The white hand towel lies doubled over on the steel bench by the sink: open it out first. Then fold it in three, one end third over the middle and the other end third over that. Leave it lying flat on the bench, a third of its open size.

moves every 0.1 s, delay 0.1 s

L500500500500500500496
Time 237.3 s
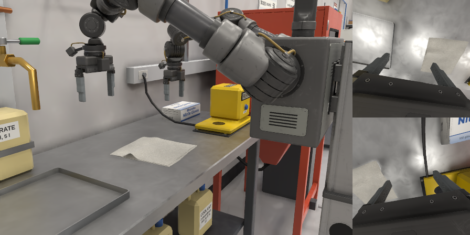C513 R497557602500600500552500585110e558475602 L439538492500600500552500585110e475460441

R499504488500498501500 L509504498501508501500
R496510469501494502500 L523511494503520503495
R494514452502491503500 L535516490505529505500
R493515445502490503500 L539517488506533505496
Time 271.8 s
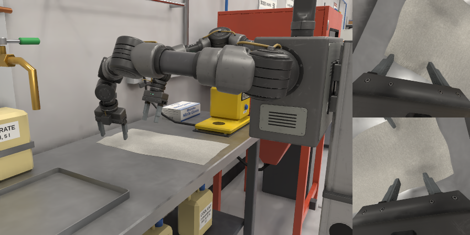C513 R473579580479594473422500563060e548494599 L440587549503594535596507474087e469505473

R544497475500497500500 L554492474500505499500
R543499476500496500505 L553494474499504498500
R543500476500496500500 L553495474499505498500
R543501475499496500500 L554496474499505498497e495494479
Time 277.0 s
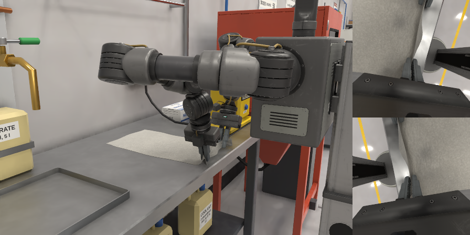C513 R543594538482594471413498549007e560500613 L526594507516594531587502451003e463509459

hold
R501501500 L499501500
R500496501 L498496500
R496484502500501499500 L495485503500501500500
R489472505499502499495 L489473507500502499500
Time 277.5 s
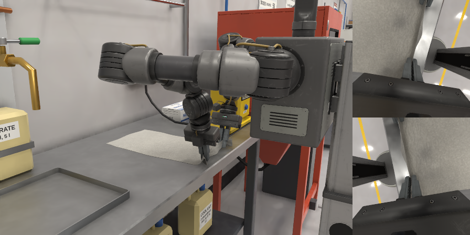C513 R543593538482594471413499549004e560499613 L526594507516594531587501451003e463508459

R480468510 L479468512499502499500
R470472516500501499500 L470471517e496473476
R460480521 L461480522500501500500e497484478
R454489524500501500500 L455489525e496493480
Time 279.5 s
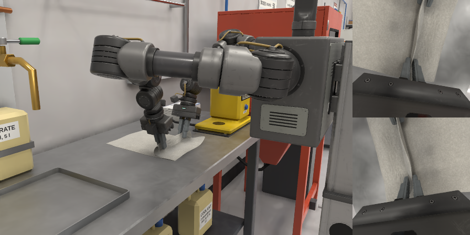C513 R505590558482594470414500551018e560496613 L487590527517594530586500449015e461504450

R497491502 L497491502
R505489497500500500482 L505489497500500500482
R518497489 L518497489
R526508484 L526508483
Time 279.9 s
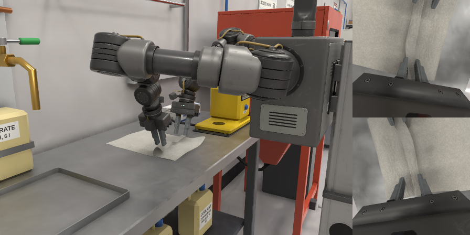C513 R504587558482594470414500551034e561494612 L486587527517594530586500449016e461502450

R522511487 L522510486
R509505494 L510505494
hold
R500500500
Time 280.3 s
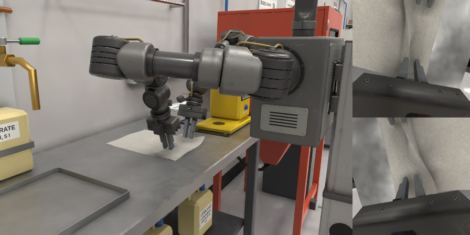C513 R511589554482594471414500551016e562496614 L493589523517594530586501449016e460504448

hold
hold
hold
hold
hold
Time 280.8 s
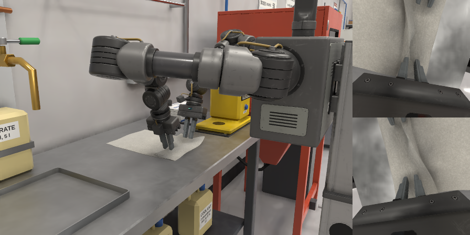C513 R511589554482594470414500551016e562496614 L493589523517594530586500449016e460504448

R500501500 L507498492500497500500
R501503500 L514496485500493500494
R501505500500501500500 L521500481500490500500
R501507501500502500500e499502499 L521507484500489500500e499503499
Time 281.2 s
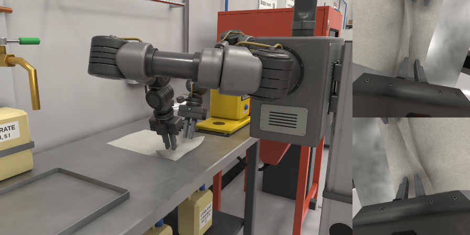C513 R511590554482594470414500551016e562496614 L497589520515594531589500454016e460504447

R501509501 L515514490500493500500
R500510501501500501500 L506515497500497500514
R500507500 L498510501
L494505502500500500528
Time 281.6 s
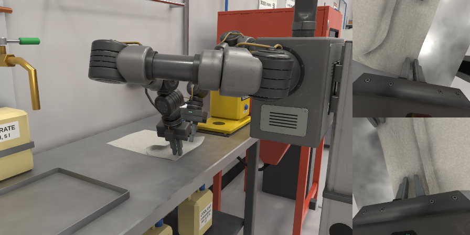C513 R511593554481594471415499552016e561497614 L502593517513594532592501462013e460507447

L491501502
L491501504500500500517
L490501504
R500501501500500500506 L490501504500500500515
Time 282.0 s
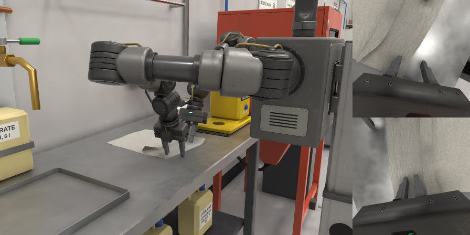C513 R511593554481594471415499552016e561498614 L499594518513594532592501461051e460508446

R499501502 L491501503
R498502502500500499515 L491501504499500500514
R497502503 L491501504
R496501504500500500504 L491501503500500500504
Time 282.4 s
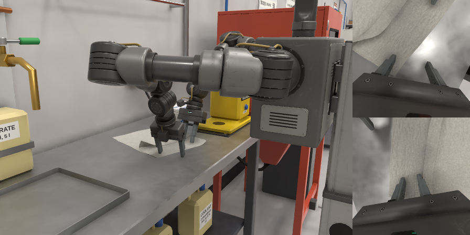C513 R511593554481594471415499552030e561498614 L495594519513594532592501461078e460508446

R497500504504500506500 L493500501501500503500
R498498503508500511506 L494498500502499506506
R500497503509500514500 L496496500503499508500
R499496505509500513500 L496494500504500508500
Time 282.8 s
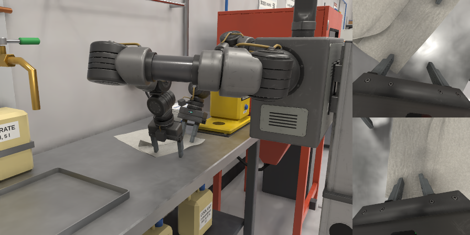C513 R510593555473593476415489552040e562497614 L493593520508594534592506462088e460508446

R494494508506500509500 L492492502
R488491511 L486490504
R483488513499500500500 L479488506
R482487514498500497500e502489499 L478488507499500499500e500488496
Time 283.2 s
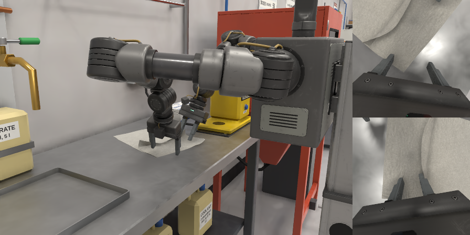C513 R507590558464591482417477551040e563496615 L489590521503593536591512462088e460506445

R486485510498500496500 L483485506499500498500
R491483506498500496500 L491484505499500497500
R497488502 L496488502
L499494500
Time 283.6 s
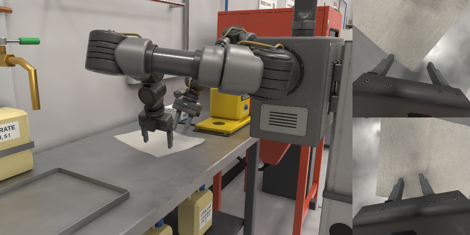C513 R502584562468593479416483551040e564492614 L483585523505593535592509461088e460501443

hold
hold
hold
R507502498498505498510 L498502509499507499497
R514503497496510496520 L497504518498514498494
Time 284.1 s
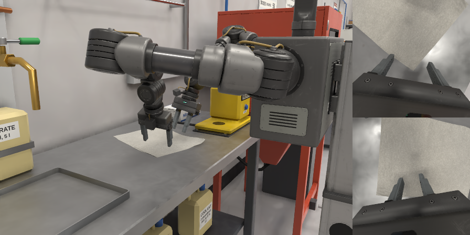C513 R502584562468593479416483552040e564491614 L483584523505593535592509461088e460500443

R518504497495513494500 L495505525498519497500
R518504499495513495527 L495506525498519497496
R519505498495513495500 L494505525498519497500
R518505497496512495505 L495506523497519497500
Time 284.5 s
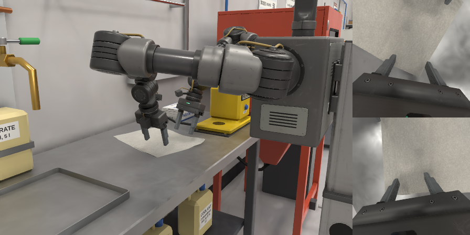C513 R508585561471593478424491564071e566492616 L481586530516594531582505443077e461502451

R516508497496510495500 L496508520498517498500
R512512498497508496500e501506502 L497511515499513499500
R507516499498505498500 L498513509500507499500
R502516499 L499513503
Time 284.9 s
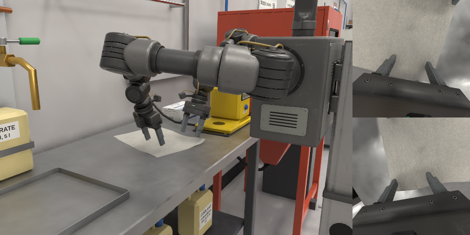C513 R514588560474594478434499575076e568495618 L480589538525594523567500425077e464503463

R500513499 L499512499500500500500
R500509499 L500510499e500502501
R501505500500499500500 L502506498500499500500
R502502500500497500500 L504502497500497500500
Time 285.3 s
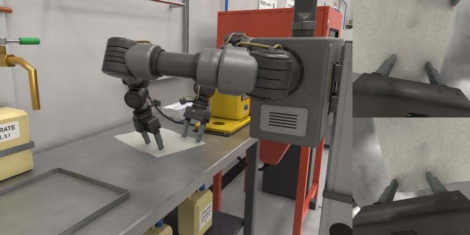C513 R514593560474594478435500576076e567498618 L479593539526594523565500424077e465506465

R503502499500495500500 L506502492500494500500
R503502497500492500500 L509502488500492500500
R505502495500490499500 L513502483499490500500
R506502494500488499500 L516502480499489500500
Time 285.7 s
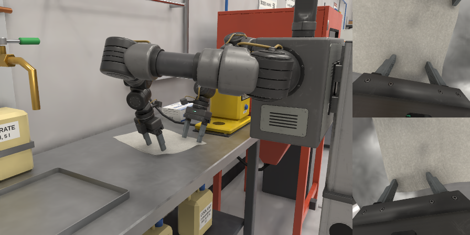C513 R515593560475594476431500572076e567499618 L481593537525594524570500428077e464506461

R506502494500488500500 L517502479500488500500
R506502494500488500500 L517502480500487500500
R505502494500489500500 L515502483500489500500
R504502495500490499500e496497497 L513502486500491500500
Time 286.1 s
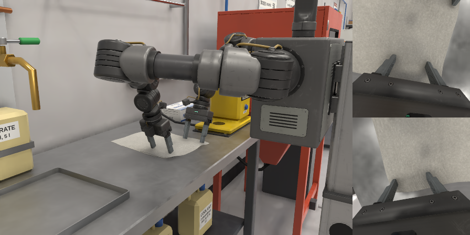C513 R517593558479594472421500561076e567499618 L488593530520594528580501440077e461507454

R503502497500493499500 L509502490500494500500
R502500498500496500500 L506500493499496500500
R501490499500498500500 L502490496
R498479501 L499479500500499500500
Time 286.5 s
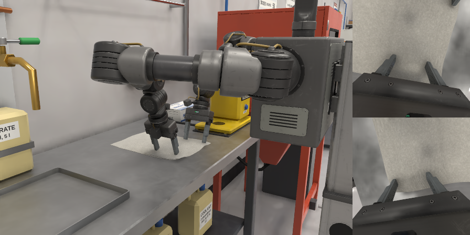C513 R518593556482594471415500553076e566498618 L491593526518594529585500447077e460508450

R485474507 L489474507
R472478513 L479479513
R458486518e488491489 L468486520e504487509
R452493522500500500505e483495486 L463493523
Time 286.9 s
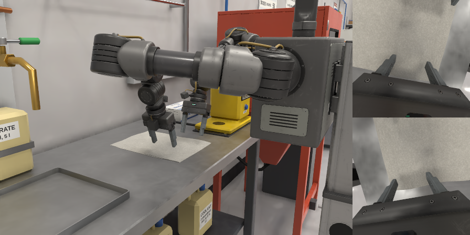C513 R514585558482594471415500552076e567493617 L488585527518594530585501448077e461503450

R449496524 L460495524
R450496524 L461496523500500500504
R451497524 L461497524
R451499525 L460499525
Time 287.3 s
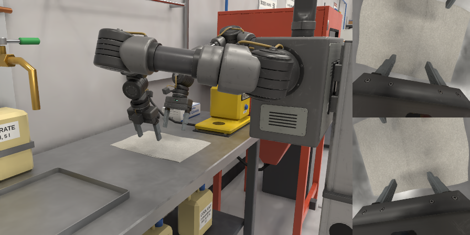C513 R495583567483594470414501552081e560492611 L473583536518594529585500448077e462500456

R452503526 L458503527
R453506528501501500500 L456505528
R453507529 L454508528
R456507528 L457507527e530514554
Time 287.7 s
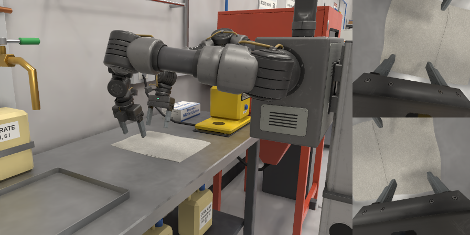C513 R476583576483594470415501552081e549496601 L457584546519594529585499447081e467502469

R470505518 L471505519e524510540
R487502508
hold
hold
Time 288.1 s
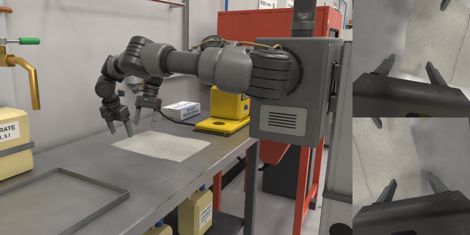C513 R463586584483594471415501552081e539503588 L445586553519594529585499447081e475505484

hold
R499513501499500500500 L500512502
R499524502499500499500 L501523505499500499500
R499528502 L502527504
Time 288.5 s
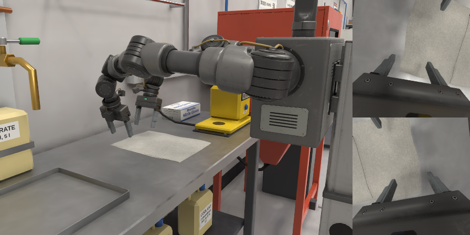C513 R464586584482594471415500552081e539504588 L445586553518594530585500448081e475506484

R499520502 L501521503
R500511501 L500511500
R501503498500500500487 L501504499500500500486
R503504497 L503504498
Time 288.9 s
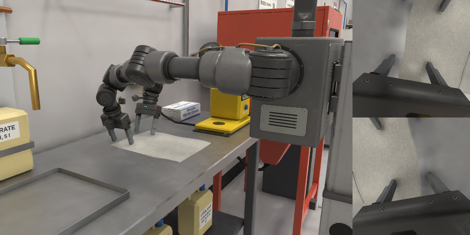C513 R463594584483594470415501552080e537511586 L445594554519594529585499448081e477512488

R505504497500500500474 L505504497500500500473
R506503497 L506504497
R506503497501500500490 L506504496500500501490
R507504495500500500490e508490512 L507504496500500500490
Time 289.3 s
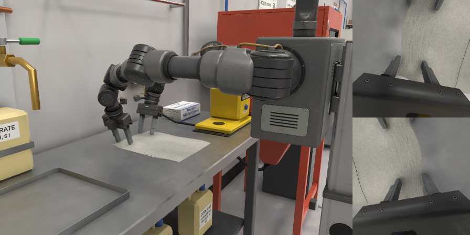C513 R465594583483594470415502552054e539509589 L447594553519594529585498448054e475511485

R507503495500500500490e507491512 L507504495500500500490
R509503495500500500490e508494512 L508504495500500500490
R507503496500500500490 L507504495500500501490
R507503496500500500490 L507503495500500500490
